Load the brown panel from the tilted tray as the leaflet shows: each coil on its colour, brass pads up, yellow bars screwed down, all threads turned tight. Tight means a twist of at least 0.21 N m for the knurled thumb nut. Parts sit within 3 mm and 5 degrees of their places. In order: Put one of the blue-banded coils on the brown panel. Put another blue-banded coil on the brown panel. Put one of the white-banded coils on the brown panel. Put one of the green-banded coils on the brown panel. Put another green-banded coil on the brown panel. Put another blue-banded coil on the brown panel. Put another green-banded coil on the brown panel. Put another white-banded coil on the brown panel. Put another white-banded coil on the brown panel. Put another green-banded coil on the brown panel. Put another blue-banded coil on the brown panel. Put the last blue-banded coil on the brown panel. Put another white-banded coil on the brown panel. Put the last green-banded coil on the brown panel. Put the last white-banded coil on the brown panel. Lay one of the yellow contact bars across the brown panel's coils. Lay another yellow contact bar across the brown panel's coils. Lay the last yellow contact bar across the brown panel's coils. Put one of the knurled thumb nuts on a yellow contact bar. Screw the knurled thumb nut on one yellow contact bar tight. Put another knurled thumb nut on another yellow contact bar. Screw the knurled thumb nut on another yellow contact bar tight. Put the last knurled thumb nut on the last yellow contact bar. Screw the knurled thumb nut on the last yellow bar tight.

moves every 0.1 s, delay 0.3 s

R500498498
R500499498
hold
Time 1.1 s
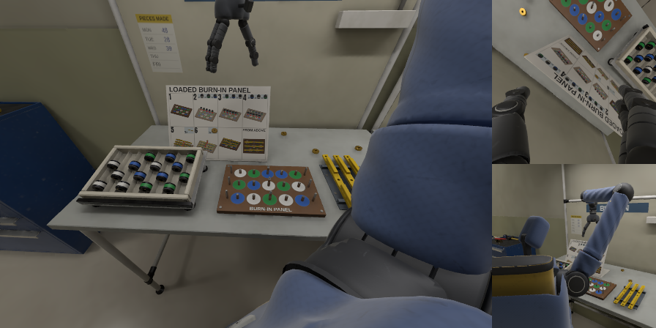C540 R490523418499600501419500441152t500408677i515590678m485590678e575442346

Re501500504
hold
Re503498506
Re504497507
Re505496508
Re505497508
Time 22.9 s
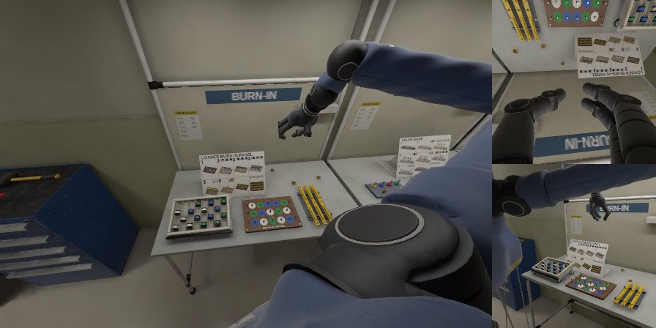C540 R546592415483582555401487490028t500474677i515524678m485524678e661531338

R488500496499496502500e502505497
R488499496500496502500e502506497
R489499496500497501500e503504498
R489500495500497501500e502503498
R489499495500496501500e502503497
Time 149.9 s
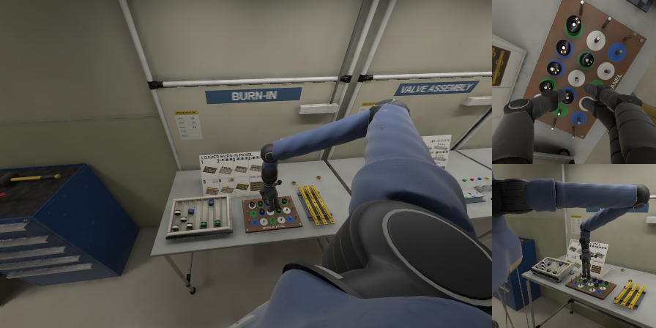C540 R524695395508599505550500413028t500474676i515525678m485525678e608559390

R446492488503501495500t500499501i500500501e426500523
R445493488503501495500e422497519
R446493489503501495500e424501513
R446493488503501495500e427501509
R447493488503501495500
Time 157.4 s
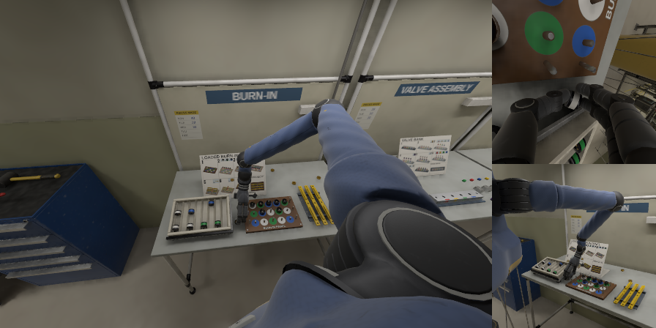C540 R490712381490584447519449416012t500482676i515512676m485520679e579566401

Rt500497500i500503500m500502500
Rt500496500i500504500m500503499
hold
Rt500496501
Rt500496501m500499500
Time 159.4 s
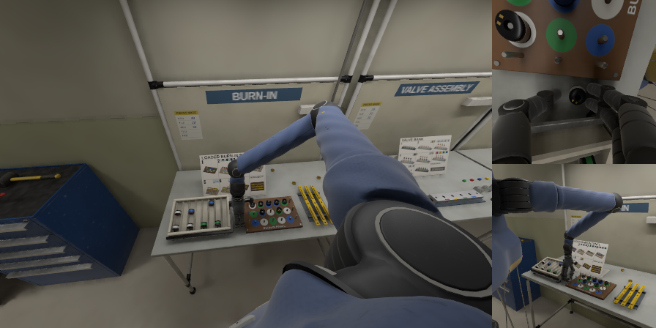C540 R487714384500600499516499401044t500466677i515533678m485532679e575566402

R499502495t500505500i500496500m500495500
R499501496t500513500i500488500m500487500
Ri500488500
R500499498t500503499i500497499m500497499
Rt500505498i500496499m500495498
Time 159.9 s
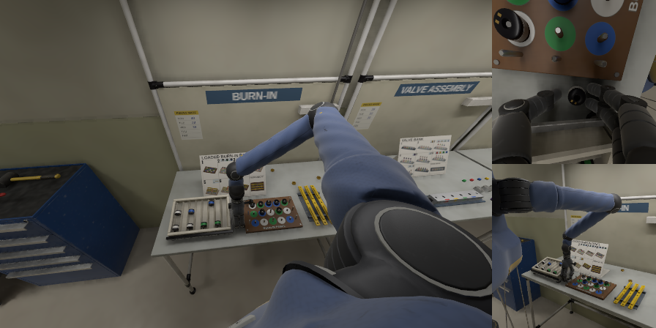C540 R487715383500600500516500401039t500469677i515531678m485530679e574567403

Rt500509496i500494498m500493497
Rt500510497i500493498
Ri500493498m500492498
hold
hold
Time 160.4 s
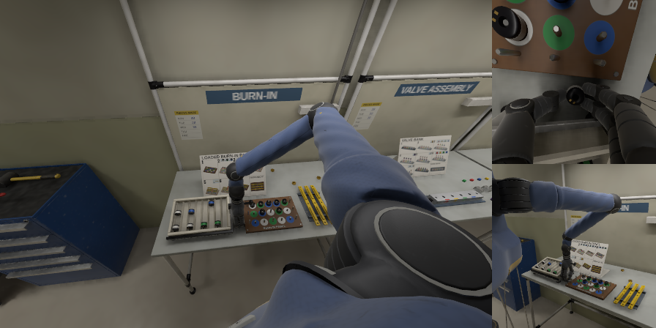C540 R487715383500600499516499401024t500476676i515523678m485523678e574567403

R500489499501499500500t500509497
R501479499500497500500
R507469501500494500500
R515465503500491500500
R529470507500489500500e537480490
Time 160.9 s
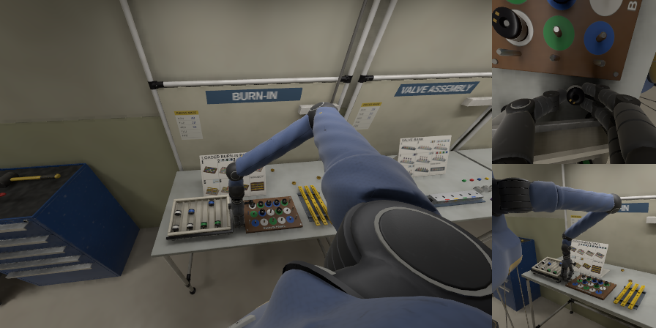C540 R487713383500600500518500402024t500477676i515523678m485522678e576565402

R540479510500488500500e545485485
R546488512500487500500
R548493513500487499500
R549495514500487499500e554506474
R548495513500487500500
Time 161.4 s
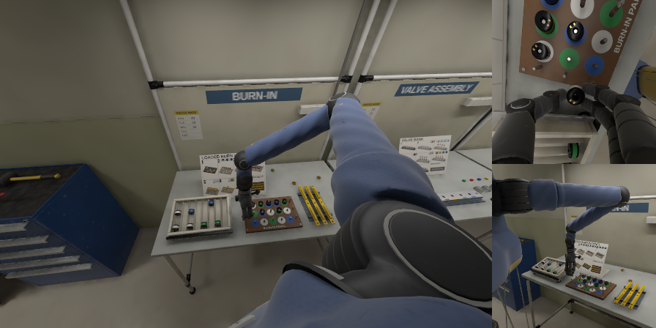C540 R501698387499600500536500407024t500477676i515523678m485522678e597556396

R548496512500488500500
R543496511500489500500
R533496508500491499500
R522497505501494499500
R510499503501497500500
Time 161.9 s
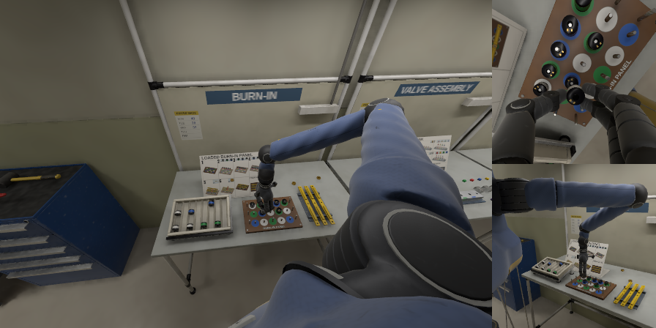C540 R527698395500600500557500418024t500477676i515523678m485522678e623558382

R503501500500499500500
R500502499
R500502499
hold
R500499498
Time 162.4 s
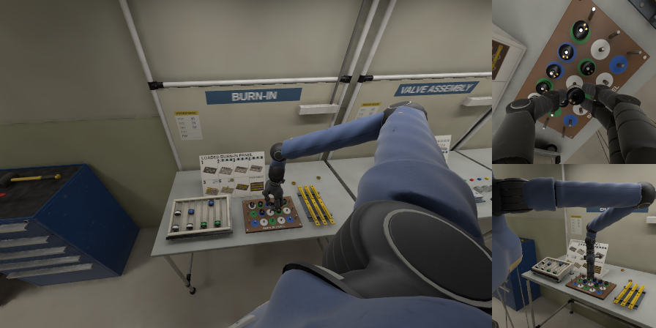C540 R535698398500600500563500423024t500477676i515523678m485522678e627558378

hold
hold
hold
R498502498
R497505498
R498510499
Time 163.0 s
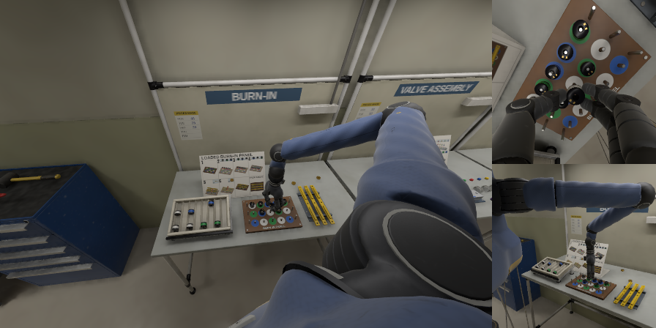C540 R535699398500600500563500423024t500477676i515523678m485522678e627558378

R499514499
R500518499
R500519499
R500516498e498510501
R500510498
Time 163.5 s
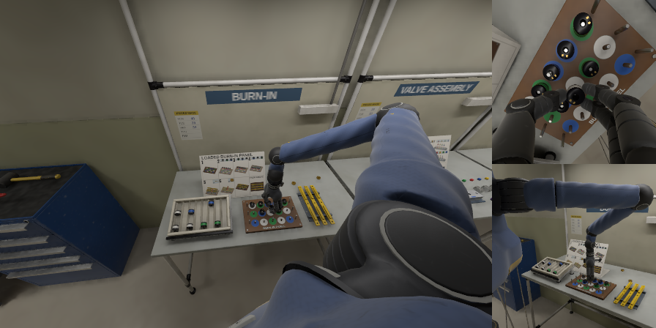C540 R534706398500600499563499423023t500477676i515523678m485522678e624561381

R500506499
R500503499
hold
hold
R500499498t500506498i500495498m500495498
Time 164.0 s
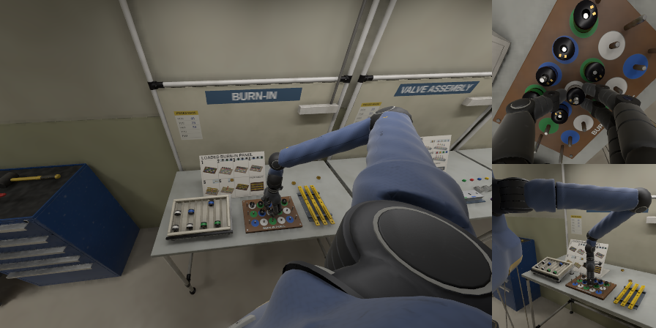C540 R534712398500600499563500423023t500477676i515523678m485522678e623564381

Rt500502499i500498499m500498499
Rt500499500i500501500m500501500
Rt500498500i500502500m500502500
Rt500497500i500504500m500504500
hold
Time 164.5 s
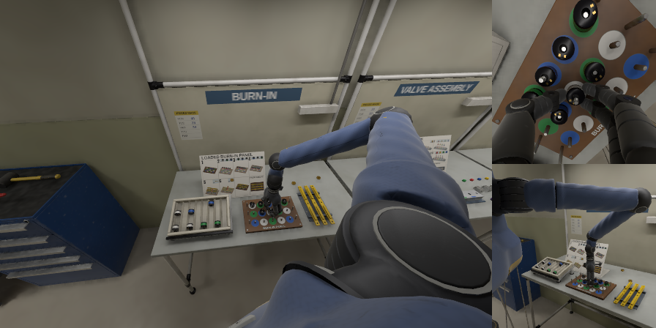C540 R534712398500600500563500423026t500475676i515524678m485523678e623564381

Rt500498500
Rm500502500
R499497499t500499500
R499488499t500499500
R498478498
R494467498501501499500
R486462497502502498500t500502500i500497500m500497500
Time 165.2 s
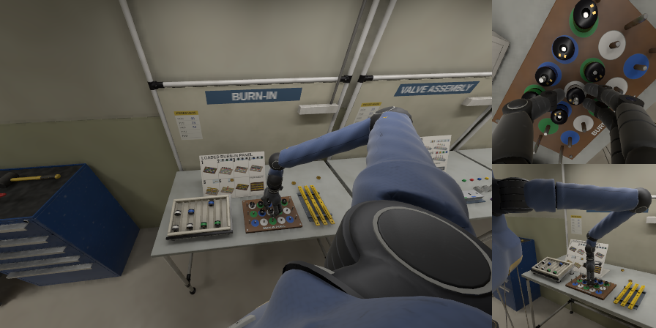C540 R534710397500600500563500423033t500472676i515527678m485527678e623563381

R471465496503502498500i500499500m500498500
R458473494503502498500t500502500i500498500m500497500e465492523
R450484494502502497500t500502500
R447492494502503497500t500506498i500496499m500495498
R446495493503503498500t500501500i500499500m500499500
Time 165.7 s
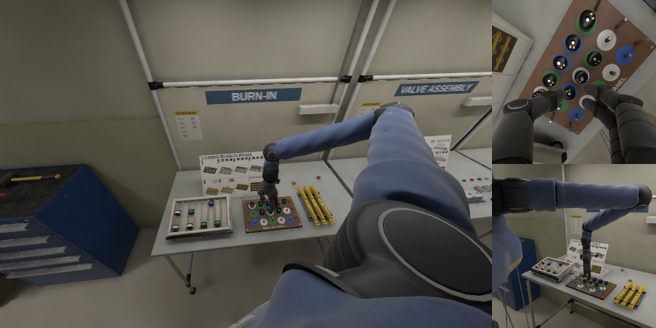C540 R523693396501600504561502421030t500473676i515526678m485525678e617558385

R447495492503502498500t500499501i500500501m500501501
R448495492503502498500m500502501e441499523
R447495492503502499500
R446495492503502499500
R447496492503503498500
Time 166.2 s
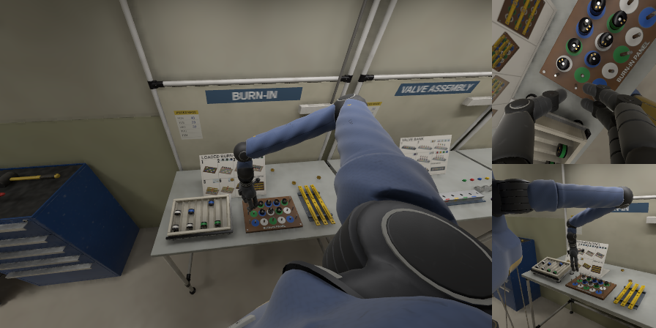C540 R496690393506599508557504418027t500475677i515525678m485524678e587558400

R447496493503503498500e437502510
R447496493503502498500e438501507
R447495493503502499500e441499504
R447495492503503499500e437491501
R448495492503502498500e433485498
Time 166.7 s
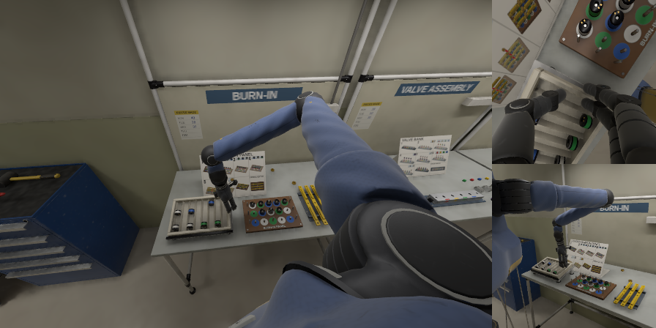C540 R467689390509599513554506416028t500474677i515525678m485524678e553558406

R448494493503502498500e437489495
R449496493503502499500e443498493
R448496493503502499500
R448495492503502499500
R449495493503503499500
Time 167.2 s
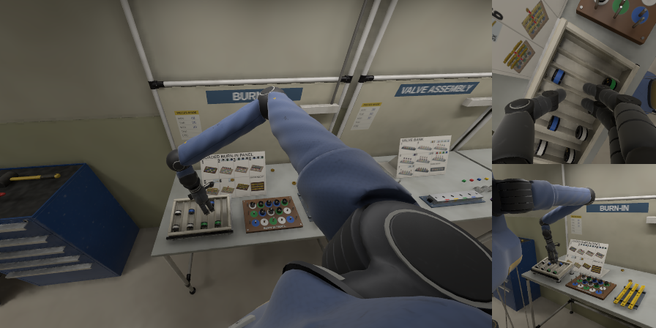C540 R440687387513598517550509414028t500474677i515525678m485524678e519554404

R449496493503503499500e433471476
R451496493503502499500e431468472
R458493494503501499500e452486478
R472497494502501499500
R487500498
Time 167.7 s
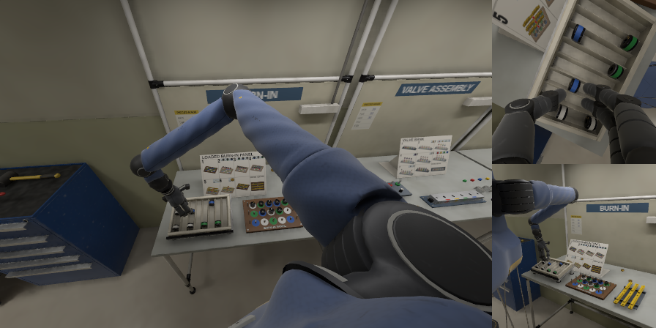C540 R412686384517596522546512412028t500474677i515525678m485524678e485546393

R496501500
R501503499
R500502498
hold
R499500498
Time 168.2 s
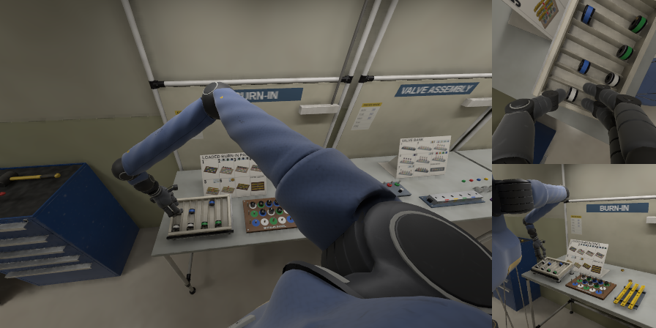C540 R405686383518596523545512412028t500474677i515525678m485524678e478547390

hold
hold
hold
R498508500
R496518502
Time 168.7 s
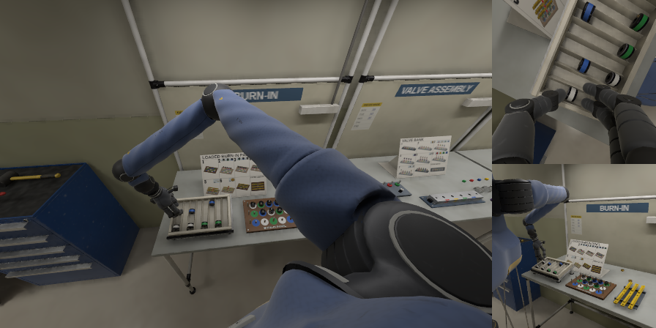C540 R405687383518596523546513412028t500474677i515525678m485524678e478547390

R497522503
R498518502t500505500i500495500m500496500
R499512501t500506500i500494500m500495500
R500507500t500506500i500494500m500495500
Rt500504500i500495500m500495500
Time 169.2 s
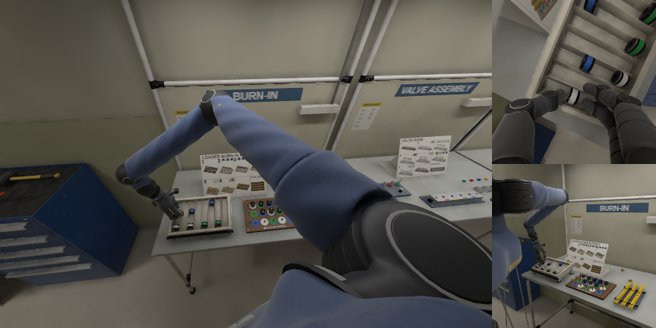C540 R404695384518596523546512412026t500475677i515524678m485524678e476553389

R501500499t500503499i500498499m500497499
Rt500507497i500496498m500495498
Rt500509496i500495497m500493497
Ri500496498
Rm500492497
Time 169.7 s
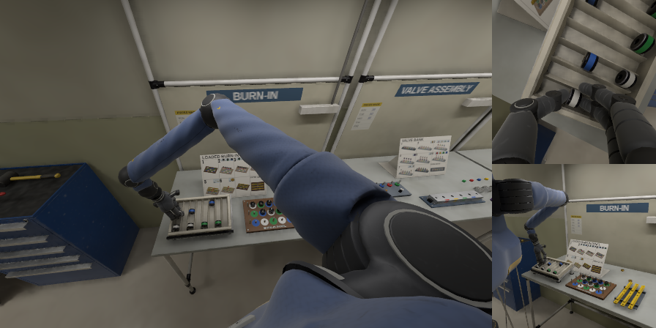C540 R404698385518596523546513412015t500481677i515517677m485520678e476555389

R500497498i500498500m500490497
R500489496
R502479494
R511471493497501501500e517481509
R523470493492502502500
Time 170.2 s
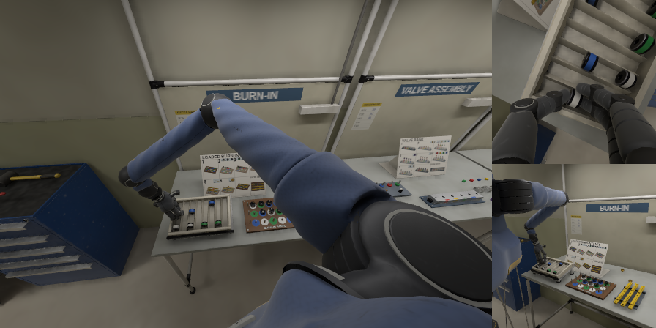C540 R404696384518596523546513412012t500482676i515512676m485521678e476554389

R537480496489503502500
R550495498487504502500
R554499501486504503500
R554500500486503503500
R554501499486503502500e567507515
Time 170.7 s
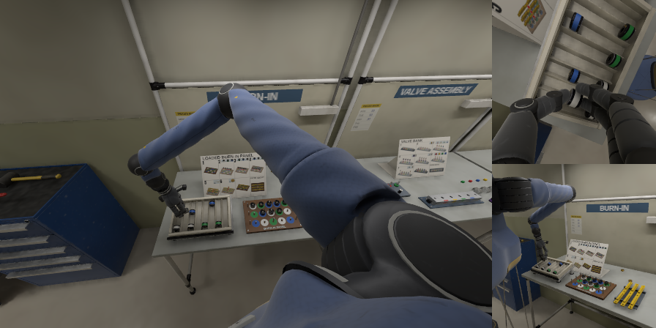C540 R419688382515598509542502409012t500482676i515512676m485521678e497549399

R554501498486504502500e567507511
R554500499486504503500e570506508
R554499500486503503500
R555501500486503503500
R555502500487503502500
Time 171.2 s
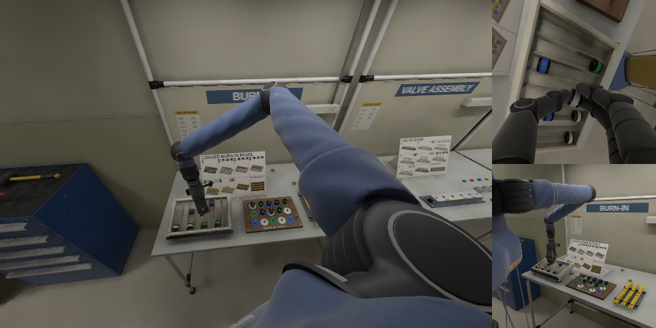C540 R447687382510598484537482409012t500482676i515512676m485521678e534550406

R555502499487503502500
R553503499486504503500
R549513500486504503500e547514492
R542524499487503502500e529517494
R528533499488503502500e512523497
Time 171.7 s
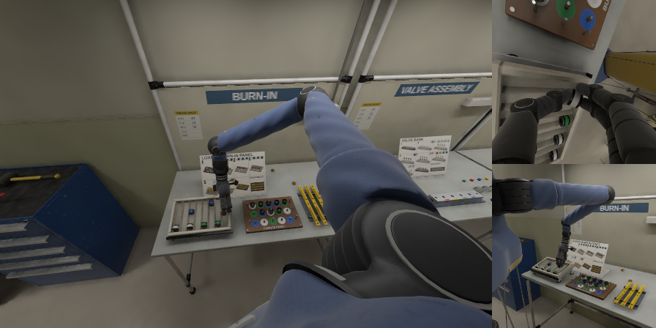C540 R476689382503592460533462414011t500482676i515512676m485521678e568555404

R514535500490503502500e499524499
R505527500493502501500e493521500
R501516499496501501500e494514500
R500509498
R500504498
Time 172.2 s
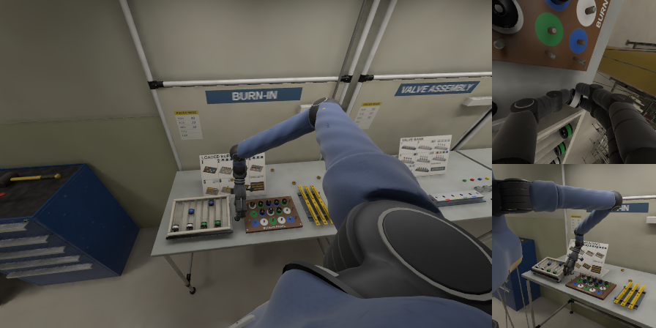C540 R489704382498582442530446422011t500482676i515512676m485521678e574565402

R500501498500500500500
R500499499
hold
hold
R499508498502501501500
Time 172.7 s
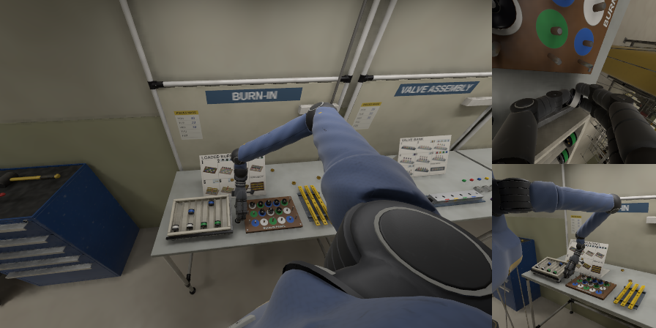C540 R489707382497580441531444423011t500482676i515512676m485521678e573567403

R498517498504501502500t500507498m500489496
R499516498
R499509499t500505499m500492497
R500504499t500502499m500497499
Rt500499499i500501500m500501500
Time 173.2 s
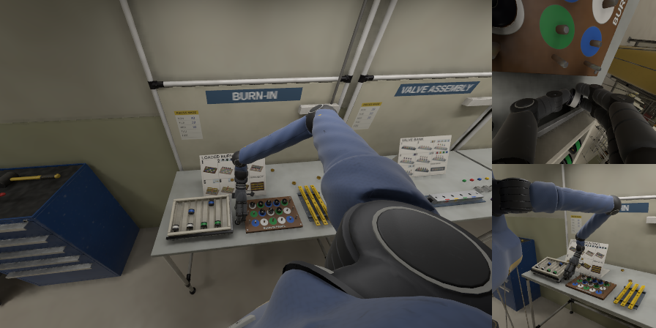C540 R488713382496582443531447421011t500482676i515512676m485521678e574570402

R500499498t500497500i500502500m500502500
Rt500497500i500503500m500502500
Ri500503500
R500499500t500495500i500504500m500503500
R501497507501500500500
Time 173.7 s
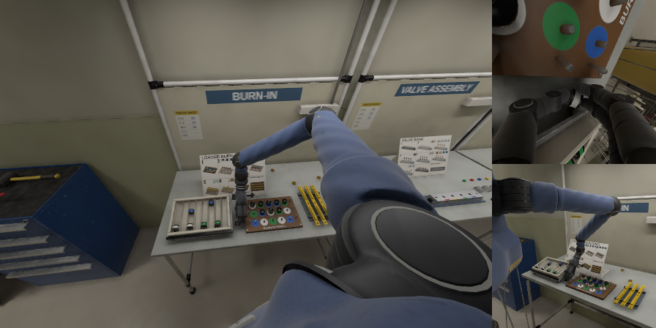C540 R488714382495582443531447421015t500481675i515513676m485523678e574571402

R502495512503500499500t500493501i500506501m500503500
R501493509509500499500t500491502i500508502
R498493503516500499500t500494501i500509502m500502500
R497494497520500498500t500495500i500509501m500503499
R497497492520500498500t500497500i500507501m500503500e504490500
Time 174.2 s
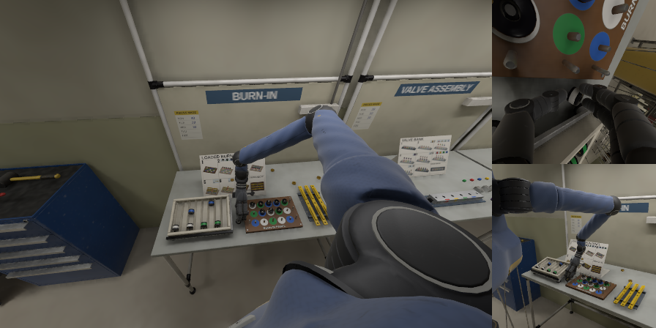C540 R489713386496586448530452418027t500474676i515520677m485527678e575569402

R496500491520500498500t500496500i500507500m500505500
R495502492520499498500
R496504493520500498500
R496504494518500498500i500501500m500501500
R498502495512500499500
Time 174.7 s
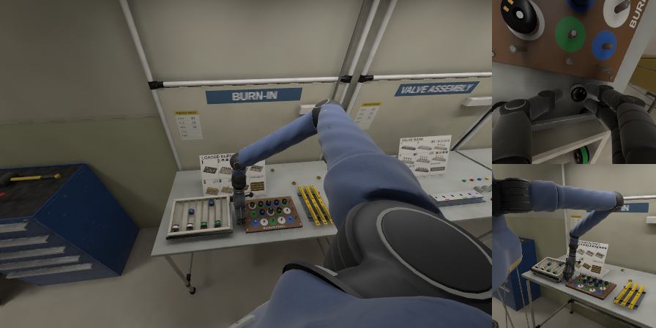C540 R487713385498598482530484406042t500467676i515531678m485532678e577564402

hold
hold
R500499499
hold
hold
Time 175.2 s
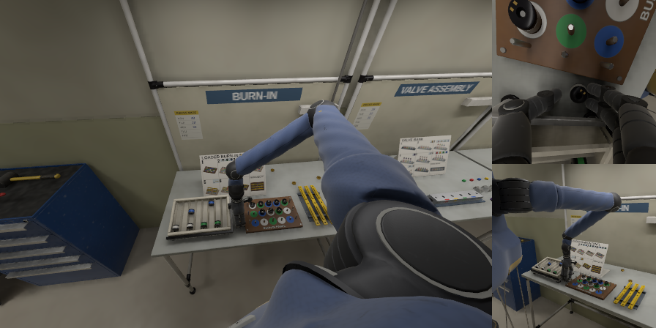C540 R486714384500600500529500404044t500466676i515532678m485533678e574565403

R502500496
R503501493t500504500i500496500m500496500
R503501494t500512500i500489500m500488500
Ri500489500m500488500
Rt500501500i500499500m500498500
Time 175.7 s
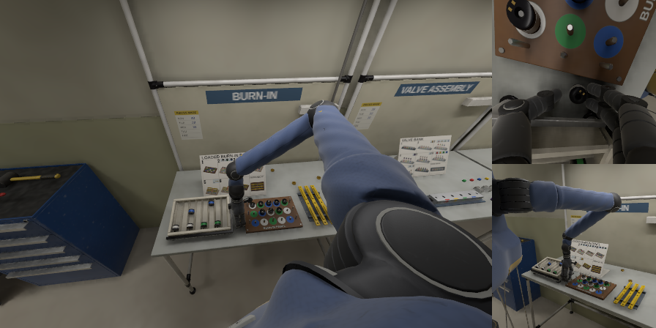C540 R487715383500600500529500404042t500467676i515532678m485532678e574566403

Rt500503499i500498500m500497499
Rt500507498i500496499m500495498
Rt500510497i500493498m500492498
Ri500494498
Ri500493498m500492498
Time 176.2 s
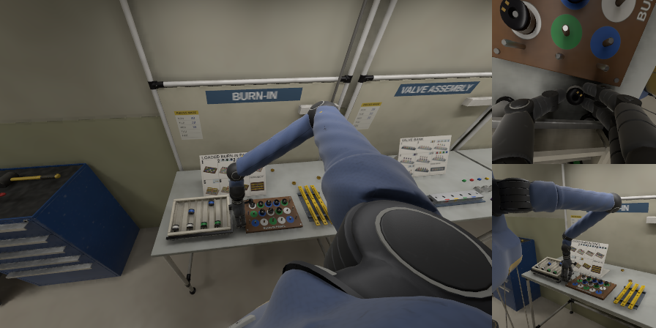C540 R487715382500600500529500404025t500476676i515524678m485524678e574566403

Rt500505498i500495499m500494498
hold
R499497499t500506498i500496499
R500488499
R502477499500499499500
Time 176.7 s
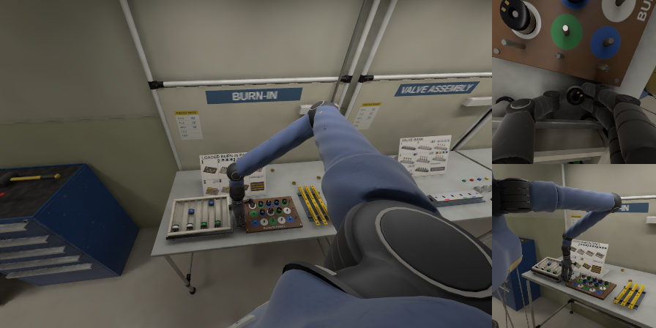C540 R487715382500600500529500404024t500477676i515522678m485523678e574566403

R510468501500497499500e517482497
R520464503500496500500e530477493
R534470507500496500500t500508498i500495499m500493499
R546481509500496500500t500509497i500494498m500493498
R552490510500496500500m500492498
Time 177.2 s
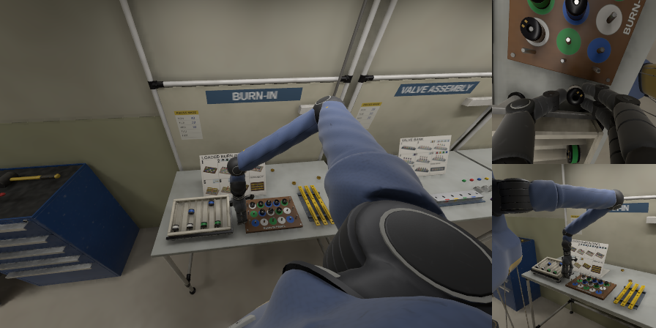C540 R492703383500600500533500406024t500477676i515522678m485523678e582559401

R553494511499496499500t500507498m500493498
R552494512500496499500t500506498i500495499m500494498
R551494512500496500500t500507498m500493498e556506467
R552494511500496500500t500508497i500494498
R554495510500496499500t500509497m500492497
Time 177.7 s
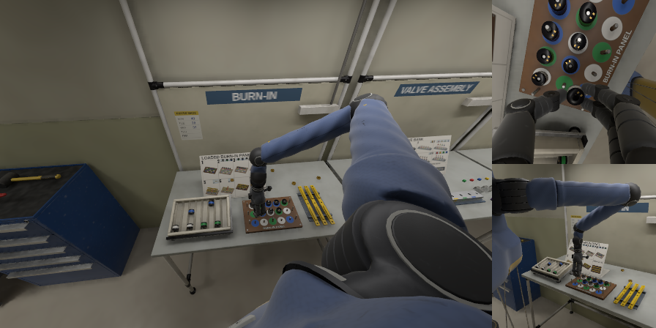C540 R518698390500600500540500408023t500477676i515522678m485523678e611556389

R553494511501496499500i500493498
R552496511500496500500
R550501511500496500500
R546506509500496499500
R532512506501497499500
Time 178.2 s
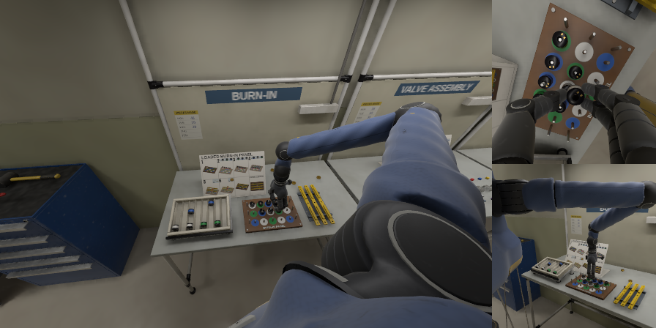C540 R546695397499600499547500412023t500477676i515522678m485523678e638557369

R516516503501498499500
R504512501
R500506499
R499502498t500508498i500495498m500493498
R500500498t500506499i500496499m500494499
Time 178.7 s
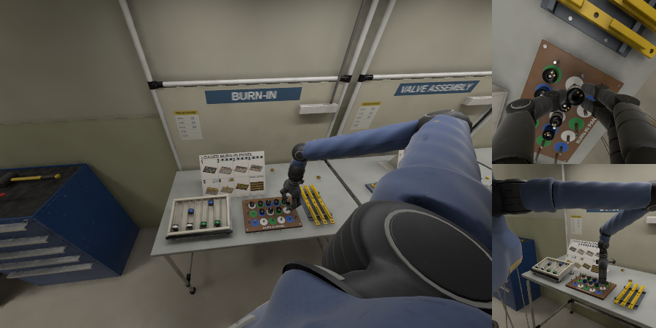C540 R560701401500600499551499414023t500477676i515522678m485523678e645559363

R500499498t500506498
R500499499
R499499499m500494498
R499499499
hold
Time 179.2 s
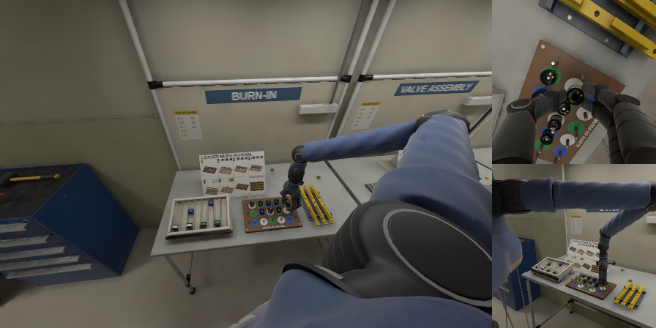C540 R561703401500600500551500414024t500477676i515522678m485523678e645559363

hold
R499502498
R498506498
R498511498
R499513499
R499512499
